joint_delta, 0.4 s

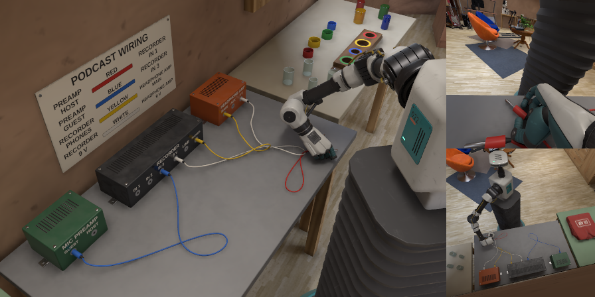R joints -31 57 70 -101 94 49, 39 -464 -4, -40 -18 -90, -41 91 0, 12, tips 18 28 106, 17 65 107, 6 45 63, -10 41 57, -22 41 51. Torso joints 438. Base. Camera 584 651 1106, -11 -73 -67, -99 15 0

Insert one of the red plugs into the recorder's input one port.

R497502473548484521501t500500500i500500500m500500500r499501500l501500500 B500500500
